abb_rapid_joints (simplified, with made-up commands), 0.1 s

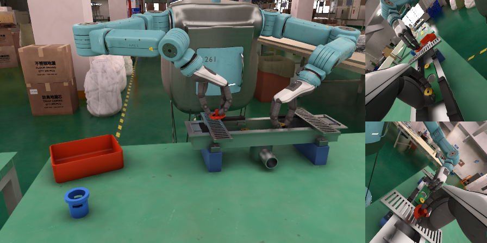R joints 90 56 -85 110 104 -54 -32, 453 -151 166, 1 5 -100, 18 98 5, 20, tips 15 30 124, 22 65 125, 4 64 125. L joints 86 36 -88 94 101 -50 -34, 492 57 113, 0 -5 -100, -10 99 -5, 18, tips 15 -30 124, 21 -63 126, 4 -62 125. Torso joints 288. Base. Camera 1185 -457 438, -90 26 -36, 28 96 -1
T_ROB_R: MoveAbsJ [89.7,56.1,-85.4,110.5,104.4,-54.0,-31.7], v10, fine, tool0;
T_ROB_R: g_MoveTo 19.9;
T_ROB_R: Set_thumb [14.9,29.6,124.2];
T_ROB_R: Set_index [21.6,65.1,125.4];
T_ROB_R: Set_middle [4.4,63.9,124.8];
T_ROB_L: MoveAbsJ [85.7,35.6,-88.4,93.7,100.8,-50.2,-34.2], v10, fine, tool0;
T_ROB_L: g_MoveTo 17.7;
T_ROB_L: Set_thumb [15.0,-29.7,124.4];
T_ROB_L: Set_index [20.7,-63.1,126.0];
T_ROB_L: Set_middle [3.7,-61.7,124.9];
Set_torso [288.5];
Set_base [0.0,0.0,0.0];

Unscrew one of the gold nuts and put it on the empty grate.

T_ROB_R: MoveAbsJ [88.2,56.8,-85.8,110.6,103.8,-53.0,-32.8], v80, fine, tool0;
T_ROB_R: Set_thumb [14.7,29.4,124.2];
T_ROB_R: Set_index [21.5,65.0,125.3];
T_ROB_R: Set_middle [4.5,64.0,124.8];
T_ROB_L: MoveAbsJ [87.6,35.9,-86.7,94.2,102.6,-53.1,-34.4], v150, fine, tool0;
T_ROB_L: g_MoveTo 2.4;
T_ROB_L: Set_thumb [16.1,-43.5,120.5];
T_ROB_L: Set_index [20.1,-51.8,122.7];
T_ROB_L: Set_middle [3.9,-58.4,123.7];
